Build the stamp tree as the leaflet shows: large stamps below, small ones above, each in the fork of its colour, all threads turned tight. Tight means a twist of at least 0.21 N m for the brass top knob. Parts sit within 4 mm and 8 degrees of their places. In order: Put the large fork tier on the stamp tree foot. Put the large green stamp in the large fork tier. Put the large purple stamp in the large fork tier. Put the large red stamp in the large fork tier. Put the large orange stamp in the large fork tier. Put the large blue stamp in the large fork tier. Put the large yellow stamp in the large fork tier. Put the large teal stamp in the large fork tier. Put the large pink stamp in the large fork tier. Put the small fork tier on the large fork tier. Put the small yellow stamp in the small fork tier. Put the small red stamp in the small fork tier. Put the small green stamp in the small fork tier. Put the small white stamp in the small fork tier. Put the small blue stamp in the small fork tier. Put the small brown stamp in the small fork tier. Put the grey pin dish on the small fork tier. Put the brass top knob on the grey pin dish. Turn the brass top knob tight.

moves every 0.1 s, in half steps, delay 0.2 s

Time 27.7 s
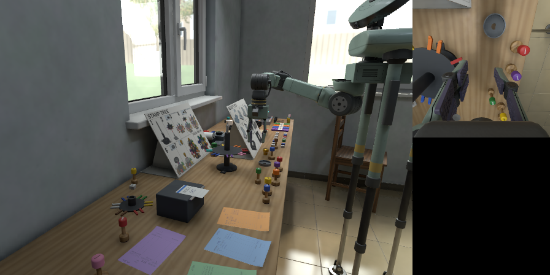C515 R560572521500600500593501464046e598511603

R559526432500504500500
R550526436500504500500
R537520451
R524512471498502499500
R510506489
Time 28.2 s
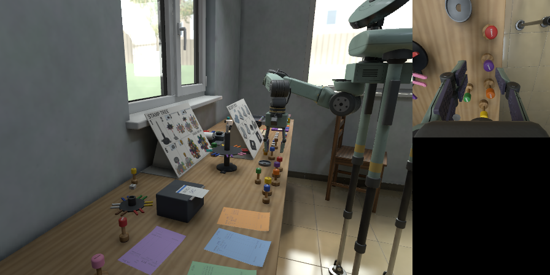C515 R575579504500600501592501461050e590510593

hold
hold
hold
R498514500500500500495
R498532500500500500489
R500542498
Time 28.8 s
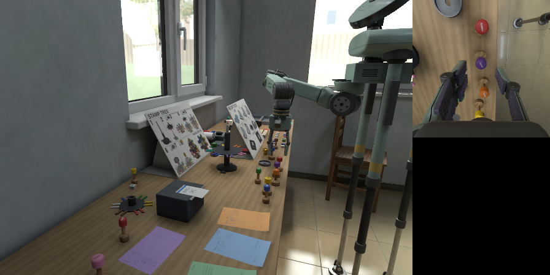C515 R576579503500600500592500460050e589511593

R500546500
R500542500
R500532500
R500516500
hold
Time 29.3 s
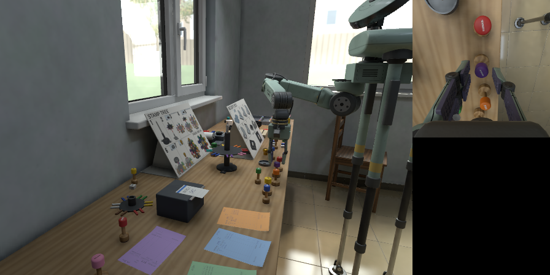C515 R575591503500600500592500460039e587516592

hold
R500500500500500500461
hold
hold
hold
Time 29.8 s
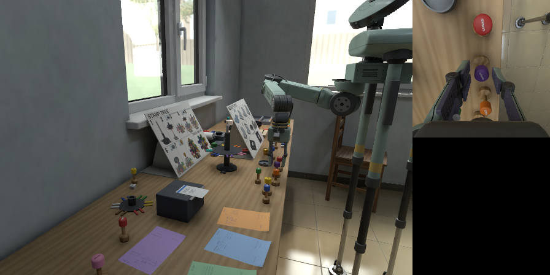C515 R575592503500600500592500460033e587516592

hold
hold
hold
hold
R500496500
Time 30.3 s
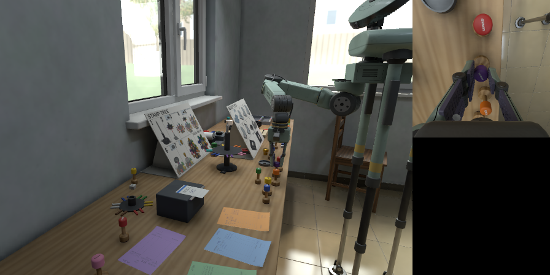C515 R575592503500600500592500460023e587516592

R500478500
R500458500
R500438500e509478504
R498426500
R496434501
